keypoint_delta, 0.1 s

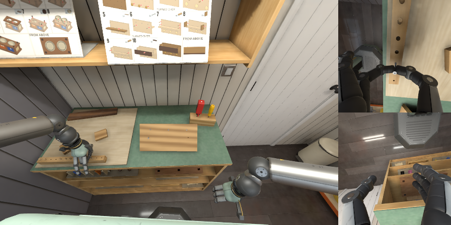R 288 744 113, 0 100 -1, -100 0 4, 84, tips 0 -52 145, 23 49 146, 0 50 147, -23 50 147. L -469 713 301, 0 100 -3, -4 3 100, 0, tips 0 10 129, 23 -91 138, 0 -7 130, -23 -91 138. Base. Head 2 47. Camera 1643, 0 73 68, 100 0 0

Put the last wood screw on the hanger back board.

R500500500504500500495500500t500500500i500500500m500499500r500500500 L500490501t500498499i500499500m500503498r500499499 B500500500 E499500
